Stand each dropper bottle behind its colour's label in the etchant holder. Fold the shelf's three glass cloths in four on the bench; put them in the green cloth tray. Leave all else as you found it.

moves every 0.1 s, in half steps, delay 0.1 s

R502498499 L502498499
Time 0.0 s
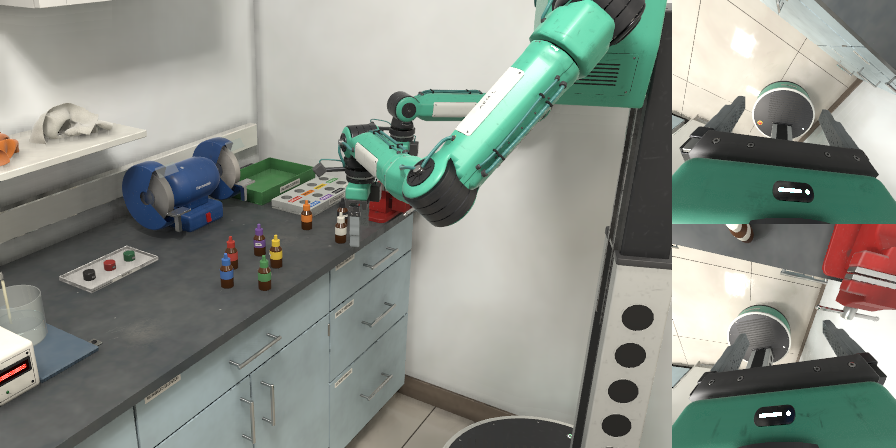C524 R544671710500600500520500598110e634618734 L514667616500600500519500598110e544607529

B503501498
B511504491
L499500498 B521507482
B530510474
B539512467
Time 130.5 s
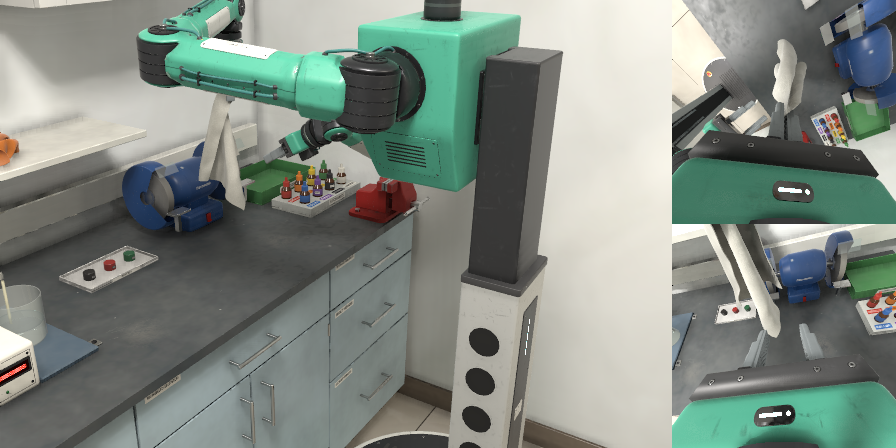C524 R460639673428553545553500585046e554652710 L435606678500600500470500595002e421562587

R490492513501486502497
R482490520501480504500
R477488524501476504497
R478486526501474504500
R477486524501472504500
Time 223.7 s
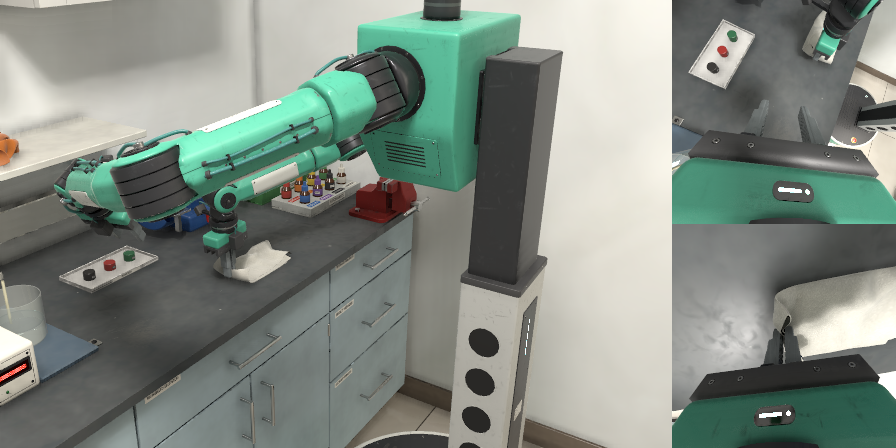C524 R434709648504600508553491584005e509632692 L391660596519577561596500471045e435590492

R505490502498500501500
R506480504
R505472507498500501500e498488516
R507468508498500501500e497486520
R508464510498500501500
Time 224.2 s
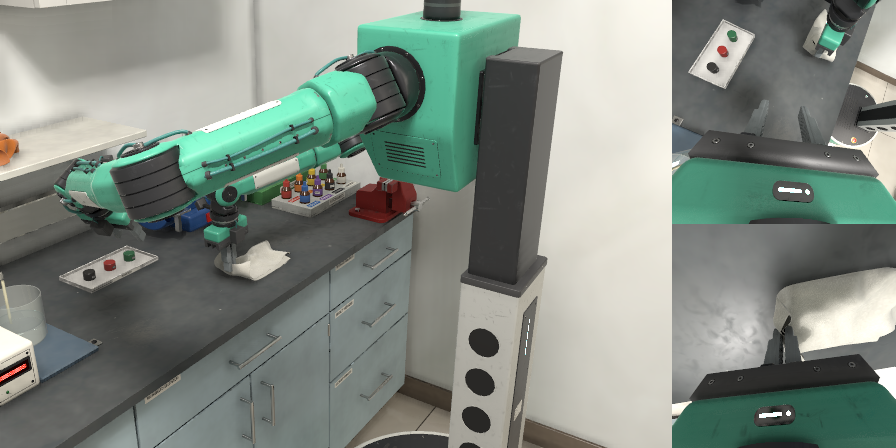C524 R434704649504600506553493584005e509631695 L391660596519577561596500471045e435590492

R508464510496500501500
R509468512
R512472515498500501500
R514476518497500503500
R515480522
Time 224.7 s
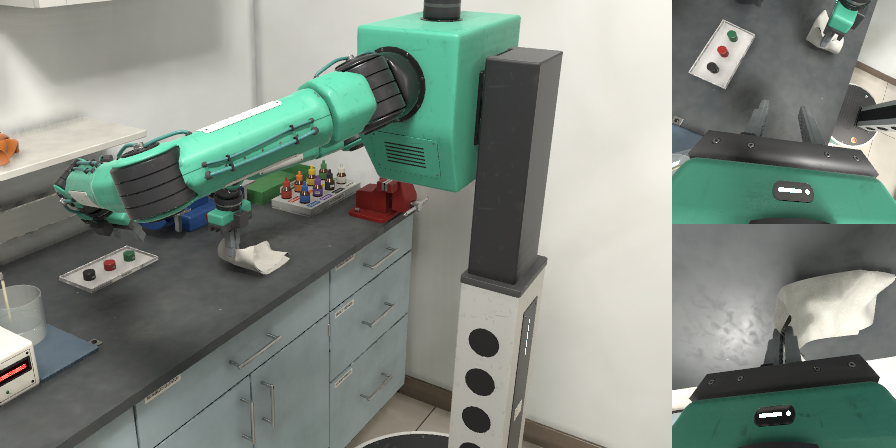C524 R437696653502600504554495584005e511629702 L391660596519577561596500471045e435591492

R519482525496500501500
R519484527
R520486529496500501500
R519488527
R519492527497500503500
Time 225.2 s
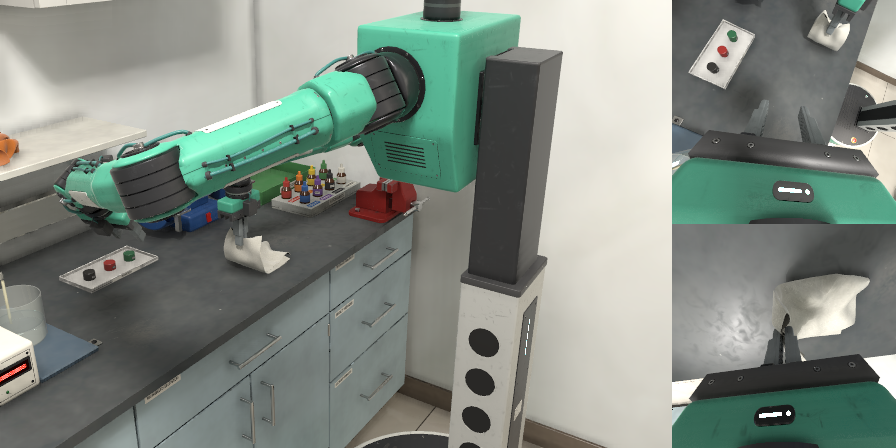C524 R441692660500600501554499584005e517628710 L391660596519577561596500471045e435591492

R519496527
R519500527496500501500e520496522
R519504527496500501500e521496522
R520508529496500501500e523500521
R521512526496500501500
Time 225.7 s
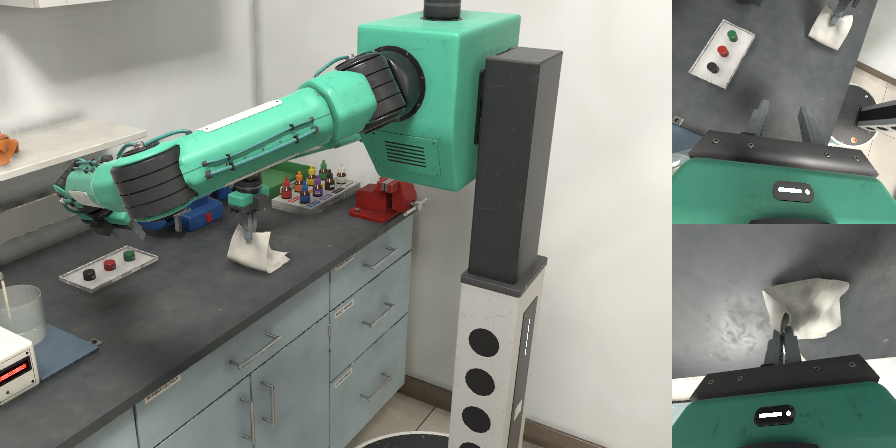C524 R446692667498600498553503585005e524628718 L391660596519577561596500471045e435590492

R519512527496500501500
R519514525497500503500
R515516522
R514518520
R513520516498500501500
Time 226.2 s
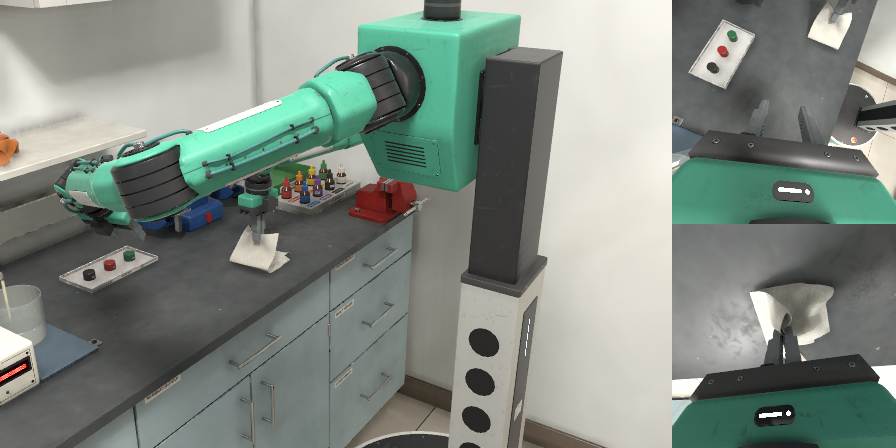C524 R450697674497600495553506584005e531629722 L391660596519577561596500471045e435590492

R512522515
R513522516
R512522515
R511518511498500501500
R507512508
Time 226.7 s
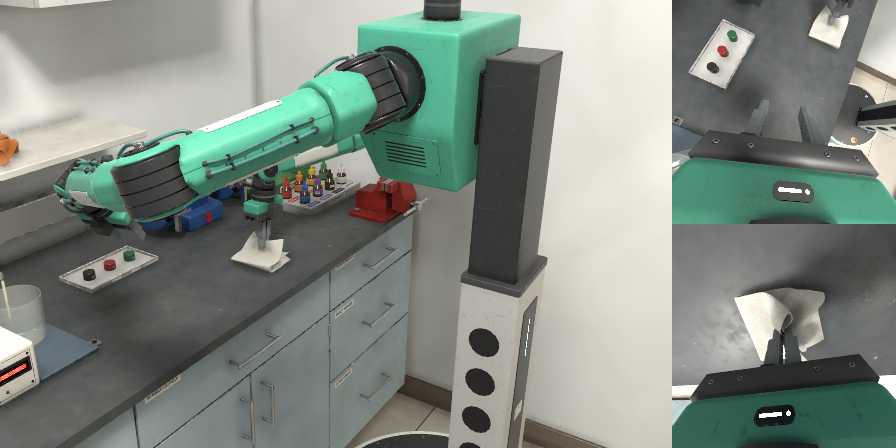C524 R453703678497600494553507584005e536631724 L391660596519577561596500471045e435590492

R504504505
hold
hold
R503508503502500499500
R504516505504500499500
R505520502504500499500
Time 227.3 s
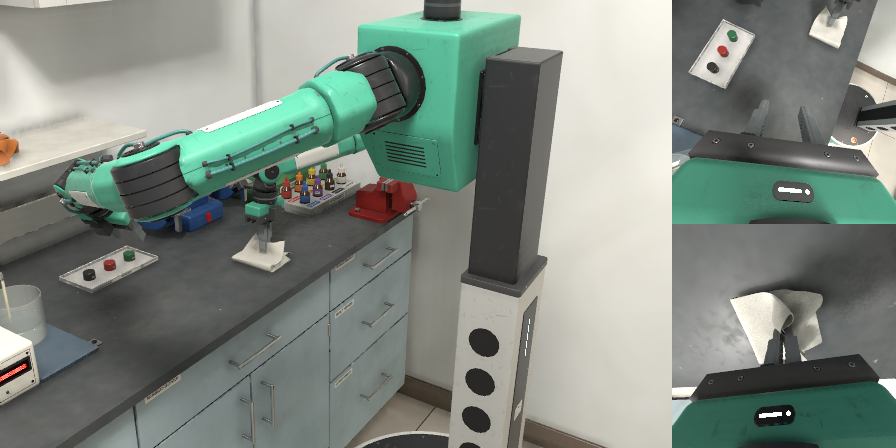C524 R453705679497600494553506584005e537632724 L391660596519577561596500471045e435590492

R505518502504500499500
R503510503
hold
hold
hold
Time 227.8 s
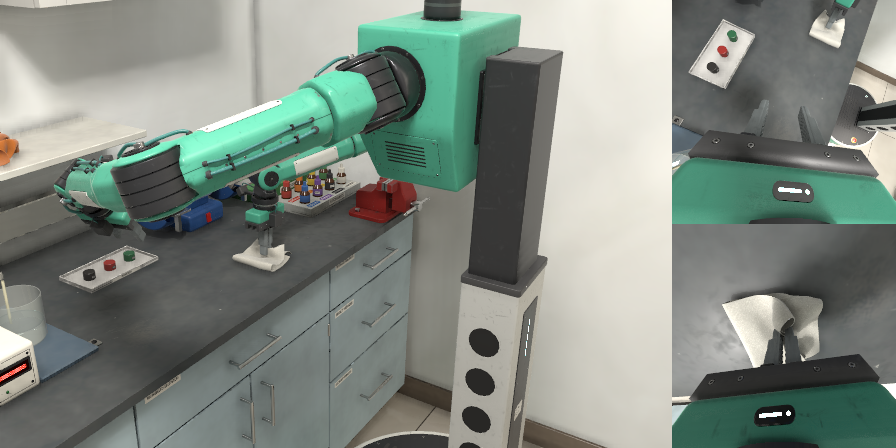C524 R453709680498600497553504584005e536633722 L391660596519577561596500471045e435590492

R505500502500500500505
R507500506502500499521
R511500511
R511496513502500499517
R512496515502500499500
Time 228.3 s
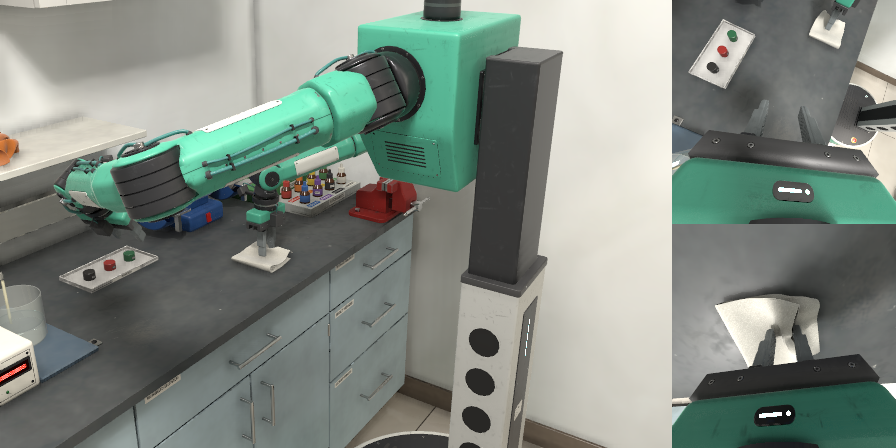C524 R454709681498600498554503584026e537633723 L391660596519577561596500471045e435591492

R510496515504500499507
R509498512e496492506
R507498506
R504498505
hold
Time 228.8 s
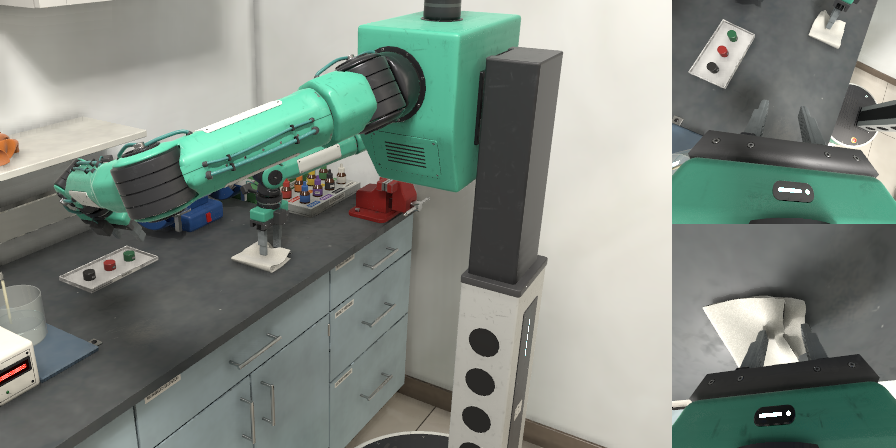C524 R456709684499600500553500585049e538631725 L391660596519577561596500471045e435591492

hold
hold
R502490499
R502482499
R503476501
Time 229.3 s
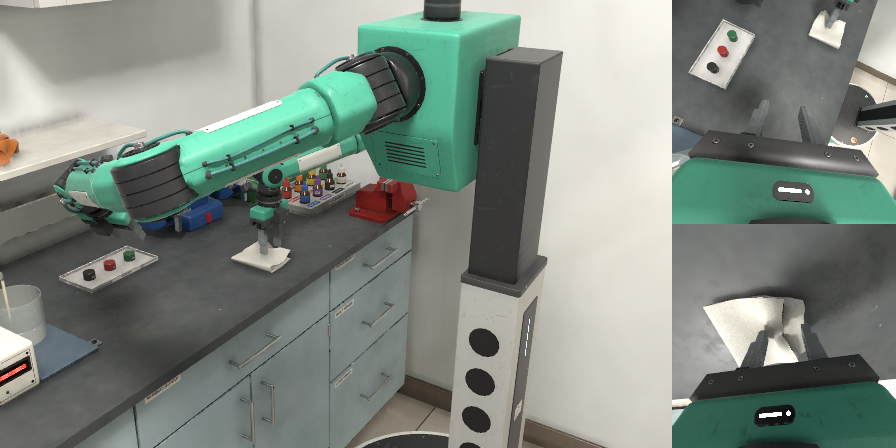C524 R456707684499600500554501584049e538631725 L391660596519577561596500471045e435591492

R503472501
R502468499
R500468496
R496466491
R491464484
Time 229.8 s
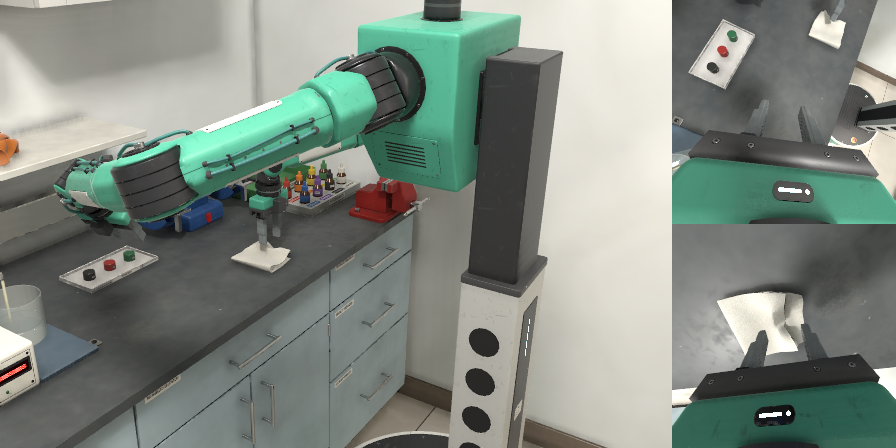C524 R456700683499600500554500584049e538629727 L391660596519577561596500471045e435591492

R490464480
R490466480
R491472484
R496482489
R500490496
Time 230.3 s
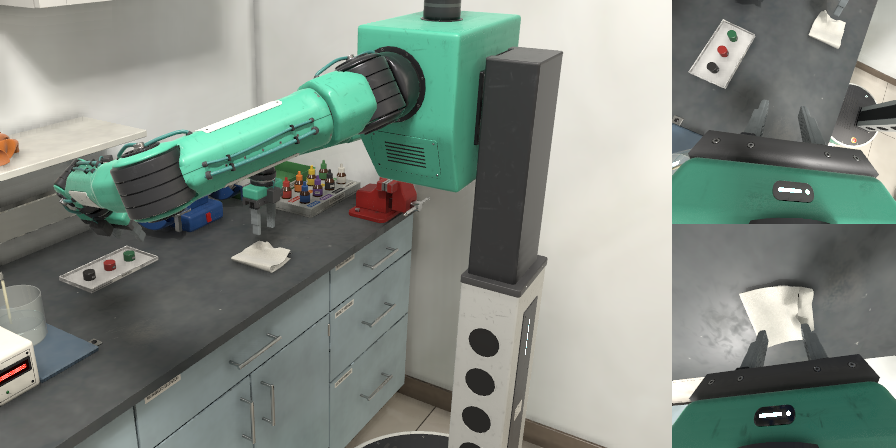C524 R453691678499600500554501584049e533627726 L391660596519577561596500471045e435591492

R502496499
hold
hold
R497508493502498499500
R491516484502498499494
R488526475504498499500e470506473
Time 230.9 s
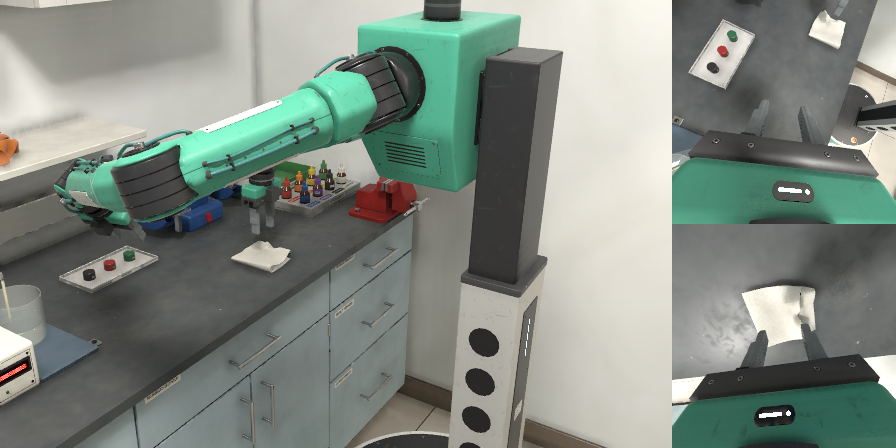C524 R452691678500600500553500585049e532627725 L391660596519577561596500471045e435591492

R484532470504498499496
R480532467504498499500
R481532469503496497500
R486526475504496499500
R491516484
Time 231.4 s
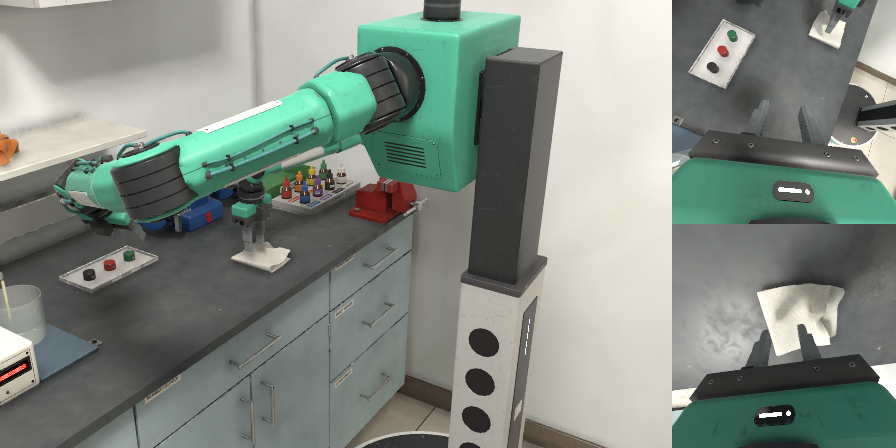C524 R447700669502600503551496586039e524630716 L391660596519577561596500471045e435591492

R498506494
R502500499500500500500
hold
hold
R502502499
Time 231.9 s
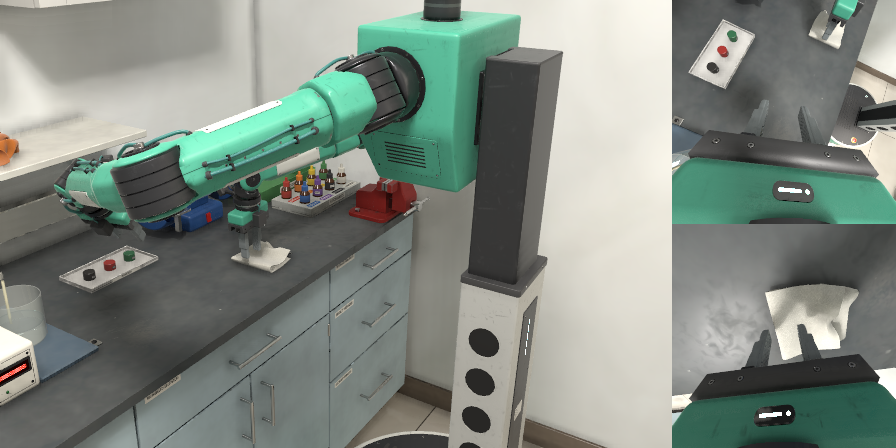C524 R446703667503600505550495586039e522631713 L391660596519577561596500471045e435591492

R502506499
R503510501
R503514501
R503516501
R502514499
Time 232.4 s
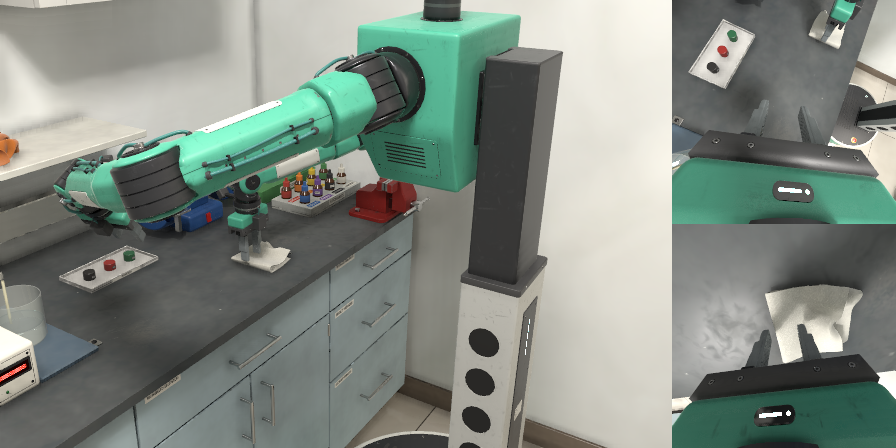C524 R445705667503600505550494586039e522632712 L391660596519577561596500471045e435591492

R502514499
R503514501
R503514501
R503514501
R503510501
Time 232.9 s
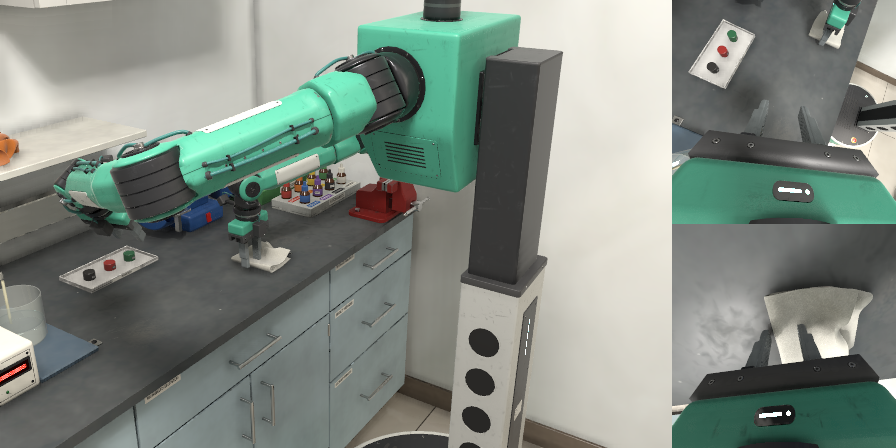C524 R445710667503600505550494586039e522633710 L391660596519577561596500471045e435591492

R504506499
R504504499
hold
hold
R505504502500500500493
R506504504500500500489
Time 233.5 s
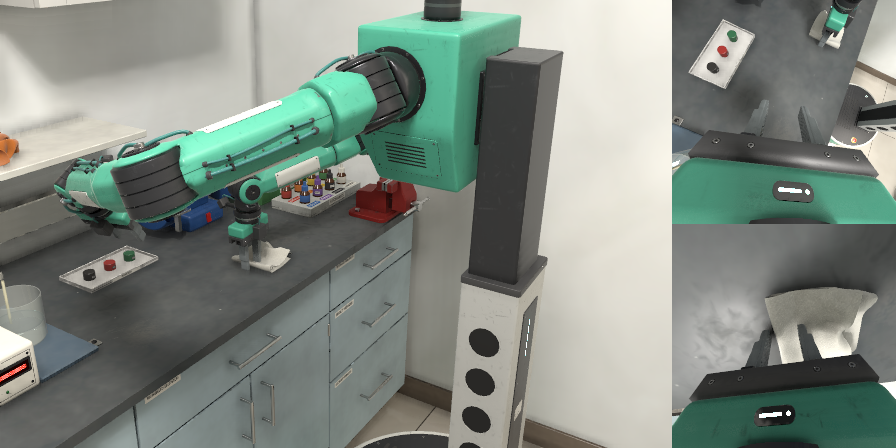C524 R445711667503600505550494586040e522634710 L391660596519577561596500471045e435591492

R507504506502500499500
R506504504502500499494
R507504506
R507504506502500499495
R507504506503500497500
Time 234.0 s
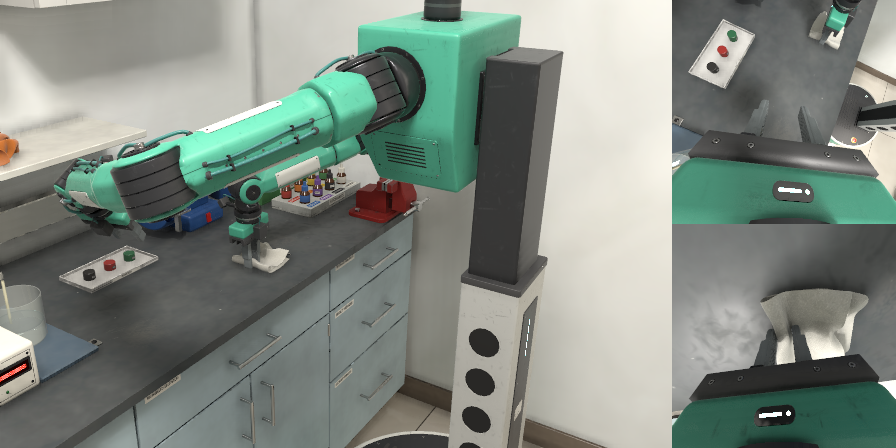C524 R446711668503600507550493586023e523634710 L391660596519577561596500471045e435591492

R507504506503500497493
R507504508504500499500
R507504508506500498500
hold
hold
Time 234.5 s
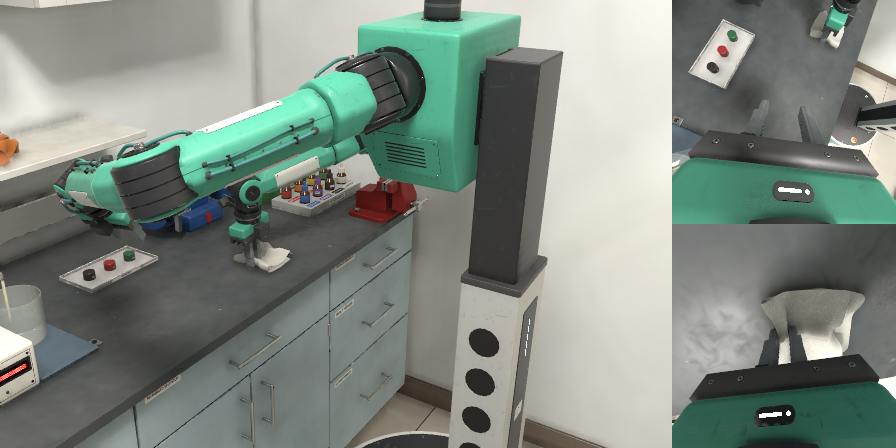C524 R447711669505599510550488586015e522633710 L391660596519577561596500471045e435591492

R505504502500500500496
R505504502500500500509
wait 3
R501504497500500500493e491496495
R500502494500500500493
R500504496500500500494
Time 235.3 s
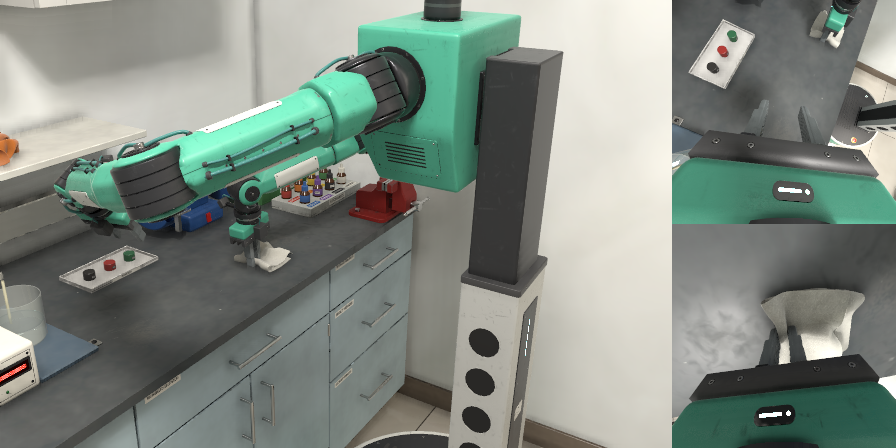C524 R447711669506599511550488586012e521633709 L391660596519577561596500471045e435591492

R503504497500500500494
R504502499500500500494
hold
hold
R503504501498500501500
hold
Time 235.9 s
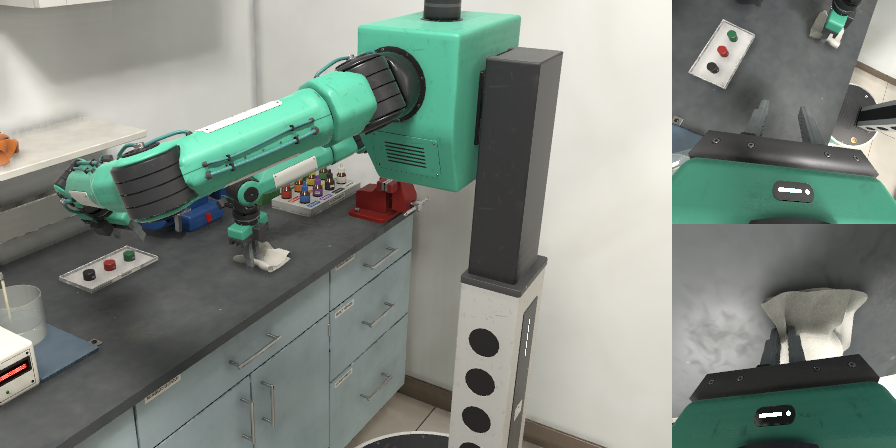C524 R446711668506599511550487586012e520632709 L391660596519577561596500471045e435591492

R504502500
hold
hold
R505496502498500501500
R506488504496500501500
R507480508495500504500
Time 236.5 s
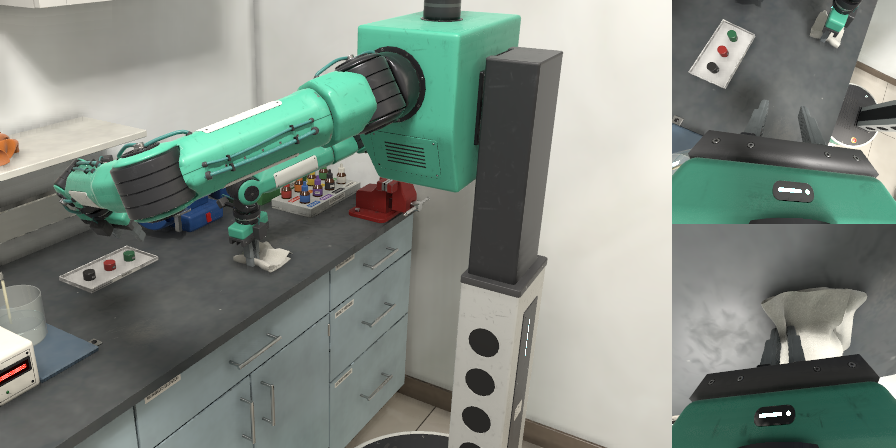C524 R446711669506599510550488586011e521632709 L391660596519577561596500471045e435591492

R507472508493500505500
R507470508491500504500
R507470508493500503500
R507470508493500505500
R507468508493500505500
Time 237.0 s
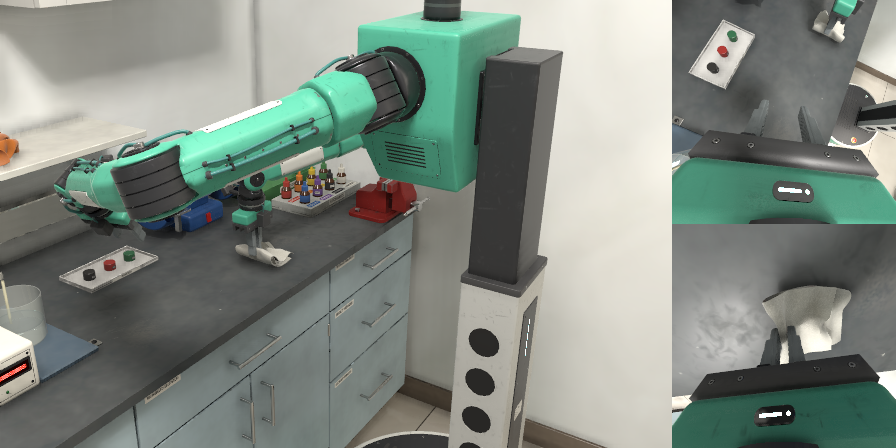C524 R448703671502600504550496586011e525631715 L391660596519577561596500471045e435591492

R510466509494502502500
R511462511496502501500
R510460513e504480520
R510458513
R511458513500502500500
